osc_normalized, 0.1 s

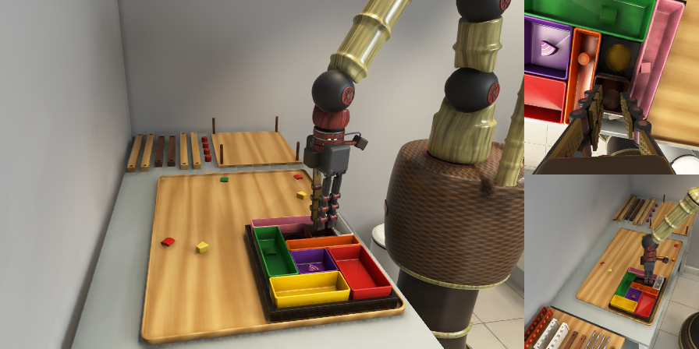R 405 361 943, 1 -1 -100, 56 -83 1, 26. Base. Camera 422 1164 1379, 13 -91 -39, -99 -15 3

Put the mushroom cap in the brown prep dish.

[0.000, 0.000, 0.000, 0.000, 0.000, 0.000, 0.63, 0.000, 0.000, 0.000]
